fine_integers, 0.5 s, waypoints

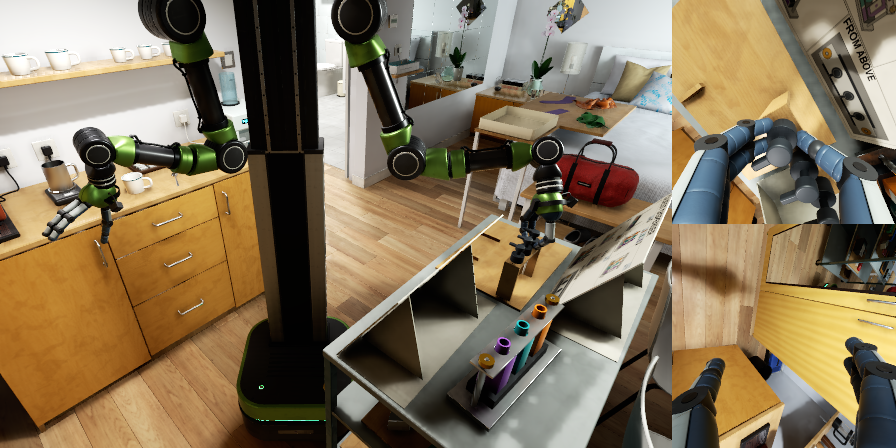R 302 -481 198, 45 -45 -77, 74 -29 61, 126, tips 0 -75 146, 12 74 147, -12 74 147. L 253 699 140, -6 -1 -100, 99 13 -6, 22, tips 0 20 144, 12 -20 146, -12 -19 146. Base. Camera 1130 156 744, -85 1 -53, 1 100 0
30156,-48107,19813,20920,12909,2069,12610,0,-7487,14558,1151,7369,14672,-1152,7369,14672,25252,69857,14029,-20422,-23338,775,2218,0,1978,14424,1152,-1975,14628,-1151,-1925,14581,0,0,0

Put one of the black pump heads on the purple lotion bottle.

30145,-48108,19815,20932,12915,2069,12610,0,-7483,14560,1151,7360,14675,-1152,7360,14675,25226,69826,23464,-20331,-23442,717,755,0,729,14024,1151,-824,14278,-1152,-875,14280,3,4,-3
